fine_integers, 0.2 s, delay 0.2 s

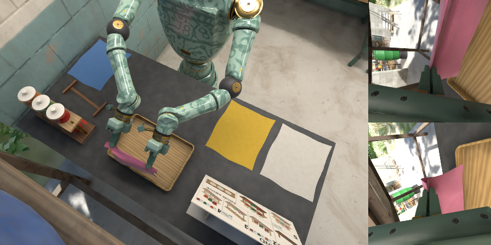R 753 -13 182, 82 0 -58, -58 1 -82, 2. L 755 168 184, 82 0 -57, -57 0 -82, 2. Base. Camera 829 392 1035, -33 -21 -92, -49 87 -2
75349,-1317,18218,-16397,16502,-8490,230,75516,16831,18371,-16392,16462,-8532,230,0,0,0

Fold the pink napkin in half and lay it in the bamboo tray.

75302,-1348,17069,-16381,16508,-8509,20,75406,16879,17227,-16385,16445,-8523,55,0,3,-2
